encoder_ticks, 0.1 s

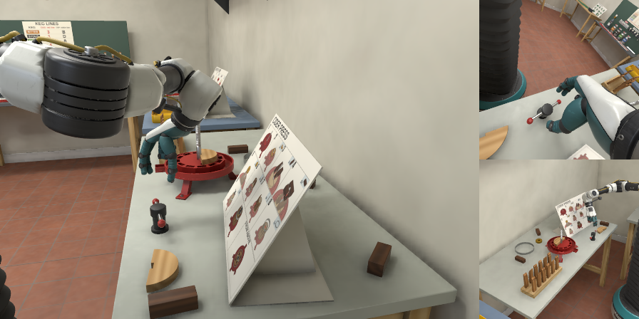R joints -1 75 101 111 -79 -60, 348 -410 160, -14 6 -99, 33 94 1, 67, tips 15 6 124, 24 88 125, 6 88 125, -10 40 66, -22 40 59. Torso joints 371. Base. Camera -314 -817 454, 90 28 -33, 30 -95 0
2032,2901,3200,3316,1154,1361,67,15,6,124,24,88,125,6,88,125,-10,40,66,-22,40,59,371,0,0,2048

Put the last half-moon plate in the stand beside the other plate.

2025,2869,3168,3297,1071,1240,67,15,5,124,24,88,125,6,88,125,-10,40,66,-21,40,59,371,0,0,2048
